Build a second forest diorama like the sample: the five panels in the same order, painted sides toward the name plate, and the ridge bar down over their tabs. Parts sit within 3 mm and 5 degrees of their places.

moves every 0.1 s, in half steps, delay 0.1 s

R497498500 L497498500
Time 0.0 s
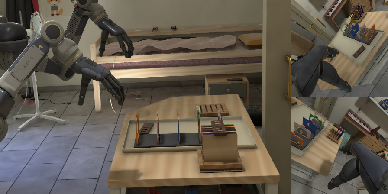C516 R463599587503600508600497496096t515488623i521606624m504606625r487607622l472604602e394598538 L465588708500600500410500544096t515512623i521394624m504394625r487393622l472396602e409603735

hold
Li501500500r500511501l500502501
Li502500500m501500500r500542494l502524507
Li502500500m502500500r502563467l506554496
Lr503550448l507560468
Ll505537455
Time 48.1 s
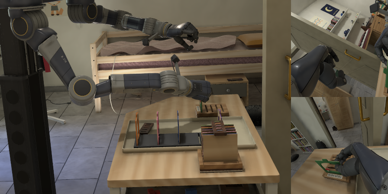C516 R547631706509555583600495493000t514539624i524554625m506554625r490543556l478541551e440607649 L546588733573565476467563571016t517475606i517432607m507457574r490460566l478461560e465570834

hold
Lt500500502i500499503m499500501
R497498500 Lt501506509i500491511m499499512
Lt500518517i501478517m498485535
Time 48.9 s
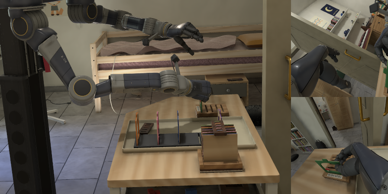C516 R547630706509555583600495493000t514539624i524554625m506554625r490543556l478541551e440607649 L546588733573565476467563571092t516509624i522400626m506404626r490460566l478461560e465570834

Lt499503499
hold
hold
hold
Rt501507498 L493498495t500497501i500501501
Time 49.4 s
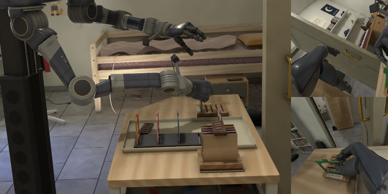C516 R547630706509555583600495493000t514539624i524554625m506554625r490543556l478541551e440607649 L546588733573565476467563571096t515512623i523395624m507394626r490460566l478461560e465570834

R497500500t500503499i500498499m500498499 L481504479500498503500t500486502i500509501m500509500e513500494
Rt500499500i500501500m500501500 L466512460499496508500t500484501i500513501m500511500
Rt500499500i500502500m500502500 L456514448499492518500i500512500m500511500
R498496497t500498500i500503500m500503500 L453516443498488527500t500491500i500511500m500511500
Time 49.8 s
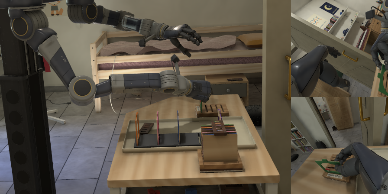C516 R547631706509555583600495493003t514538624i524556625m506556625r490543556l478541551e440607649 L540591726568570478460560569075t516497625i523408626m507405626r490460566l478461560e471570830

R498492497 L453516443496486531500t499487500i500511500m500512500
R496484498i500502500r500499501l500500501 L454514445493486533500t500486500i500511500m500512500
R496468501t500499500m500501500r500498504l500499504 L454514445492486532500t500489500i500511500m500512500e556508438
R496450498t501499500l501497504 L455516446492484532500t500501500i500502500m500505500e552516433
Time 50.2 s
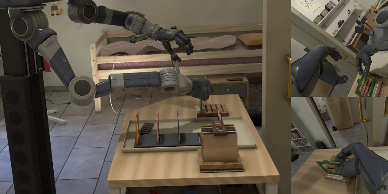C516 R547627706509555583600495493006t514536624i524558625m506558625r490542557l478541552e440607648 L529595714551584481439551561046t515482625i523422626m507420626r490460566l478461560e483571819

R489438486496498498500r500499506l501498505 L456516448489484531500t501491498i500505499m500506498r500500499l501500499e544522432
R482432471491496492500r500499505l500500503 L456516448486486531500t500499500i500504500m500504500r500500501l501500500e533526436
R476438463483494485500r500499504l500500503 L455516446485486530500t500497500m500505500r500500501e526530436
R473452460477490480500r500500502 L455516446485486530500t501486498i500508499m499508499r500500499l500500499e520534435
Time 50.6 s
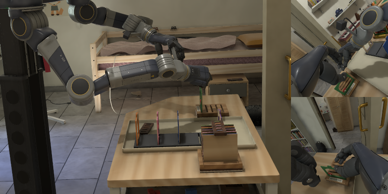C516 R545615701510559580599490495007t515536624i524558625m506558625r490540563l478539557e440605643 L520599703534591478424541550038t515479624i523427625m507426625r490460566l479461559e490575808

R471460457473488475500r500500502l501500502 L456518448482486529500t500499500i500501500m500501500r499500500l500499500e513536439
R470466455475488474500r500500502 L458518449481484528500r500500501e507538444
R470468455476490473500 L456518451480484526500t499507501r500500501l500500501e499540444
R468470454478490472500l500500501 L456518451479486525500e493542449
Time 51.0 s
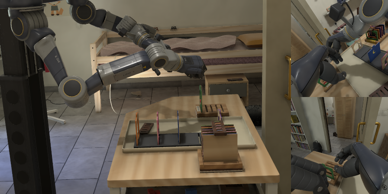C516 R539607691516571568596472507007t515536624i524558625m506558625r490540566l479539559e435605637 L510603691516593468411528536034t515477624i523429625m506428625r490460566l479460559e493583794

R468472454479488471500 L454520452477486523500e487542454
R468472454479488471500 L454520452475486523500e481544456
R468474454482488471500 L454520452475486523500e478544459
R468476454484488470500 L454520452473486521500e473544460
